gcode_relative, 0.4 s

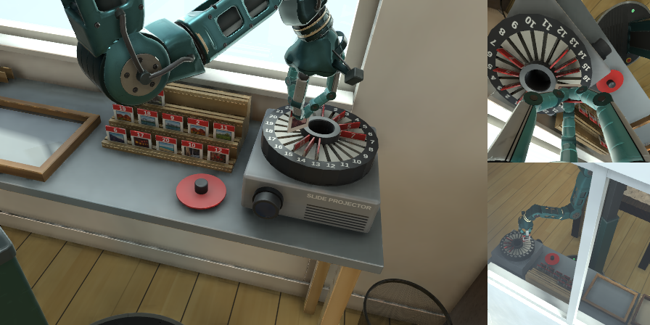R 442 -80 212, 2 5 -100, -72 69 2, 0, tips 0 -6 151, 6 3 151, -9 5 153. Base. Camera -99 -412 591, 59 50 -63, 69 -72 7

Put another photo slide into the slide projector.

G91 G1 X-3.3 Y0.1 Z-10.3 A-0.5 B-0.4 C0.0 S26.0
